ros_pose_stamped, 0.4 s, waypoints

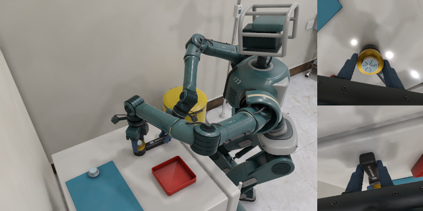R 410 248 24, 45 37 -82, -64 77 0, 30. L 503 326 48, 0 0 -100, -14 -99 0, 53. Base. Camera 242 1095 892, 17 -76 -62, -98 -19 -3
right_pose: {position: {x: 0.4096, y: 0.2484, z: 0.0238}, orientation: {x: -0.324, y: 0.896, z: 0.101, w: 0.287}}
right_gripper: {position: 0.0296}
left_pose: {position: {x: 0.5033, y: 0.3262, z: 0.0479}, orientation: {x: -0.997, y: 0.071, z: -0.001, w: 0.001}}
left_gripper: {position: 0.0533}
base: {forward: 0.0000, left: 0.0000, turn_left: 0.000}

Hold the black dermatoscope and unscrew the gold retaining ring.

right_pose: {position: {x: 0.4089, y: 0.2481, z: 0.0238}, orientation: {x: -0.325, y: 0.896, z: 0.101, w: 0.286}}
right_gripper: {position: 0.0159}
left_pose: {position: {x: 0.5033, y: 0.3263, z: 0.0477}, orientation: {x: -0.926, y: -0.377, z: -0.002, w: 0.004}}
left_gripper: {position: 0.0423}
base: {forward: -0.0002, left: 0.0000, turn_left: 0.000}
